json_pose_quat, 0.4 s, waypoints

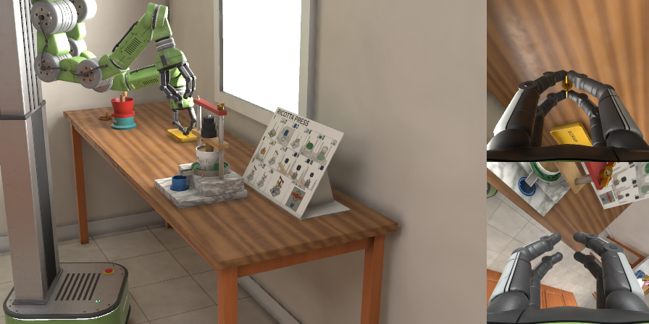R 514 -417 1132, 30 -16 -94, 91 -26 33, 18, tips 18 -17 147, 18 17 146, -18 17 147, -18 -17 146. L 491 134 878, 12 -4 -99, -99 2 -12, 0, tips 18 5 146, 18 -8 146, -18 -7 146, -18 6 146. Base. Camera 641 -2425 1540, 3 95 -30, 100 -3 0
{"right": {"position": [0.514, -0.417, 1.132], "rotation": [0.155, 0.790, 0.588, 0.075], "gripper": 0.018, "thumb": [0.018, -0.017, 0.147], "index": [0.018, 0.017, 0.146], "middle": [-0.018, 0.017, 0.147], "ring": [-0.018, -0.017, 0.146]}, "left": {"position": [0.491, 0.134, 0.878], "rotation": [0.028, -0.698, 0.714, -0.054], "gripper": 0.000, "thumb": [0.018, 0.005, 0.146], "index": [0.018, -0.008, 0.146], "middle": [-0.018, -0.007, 0.146], "ring": [-0.018, 0.006, 0.146]}, "base": [0.000, 0.000, 0.000]}

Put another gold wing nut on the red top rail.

{"right": {"rotation": [0.155, 0.790, 0.588, 0.076], "thumb": [0.019, -0.017, 0.147], "index": [0.018, 0.016, 0.146], "ring": [-0.018, -0.016, 0.146]}, "left": {"position": [0.498, 0.021, 0.992], "rotation": [0.025, -0.833, 0.530, -0.158], "thumb": [0.018, -0.015, 0.134], "index": [0.018, 0.021, 0.128], "middle": [-0.018, 0.023, 0.127], "ring": [-0.018, -0.024, 0.126]}}
